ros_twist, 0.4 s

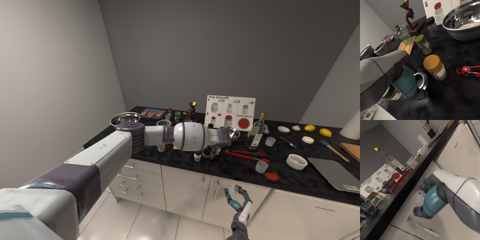R 609 -108 846, 82 53 -20, 54 -84 0, 46, tips 21 24 153, 30 91 155, 6 91 155. L 764 71 933, -1 -1 -100, -72 -69 1, 61, tips 20 -15 153, 31 -96 155, 5 -98 155. Base. Camera 134 33 1555, 80 31 -51, 37 -93 0

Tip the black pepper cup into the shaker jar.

right_twist: {linear: {x: 0.000, y: 0.000, z: 0.000}, angular: {x: 0.00, y: 0.00, z: 0.00}}
right_gripper: {position: 0.043}
right_thumb: {thumb_x: 0.000, thumb_y: 0.000, thumb_z: 0.000}
right_index: {index_x: 0.000, index_y: 0.000, index_z: 0.000}
right_middle: {middle_x: 0.000, middle_y: 0.000, middle_z: 0.000}
left_twist: {linear: {x: -0.047, y: -0.035, z: 0.000}, angular: {x: 0.01, y: -0.01, z: 0.08}}
left_gripper: {position: 0.047}
left_thumb: {thumb_x: 0.000, thumb_y: 0.000, thumb_z: 0.000}
left_index: {index_x: 0.000, index_y: 0.000, index_z: 0.000}
left_middle: {middle_x: 0.000, middle_y: 0.000, middle_z: 0.000}
cmd_vel: {linear: {x: 0.000, y: 0.000}, angular: {z: 0.000}}
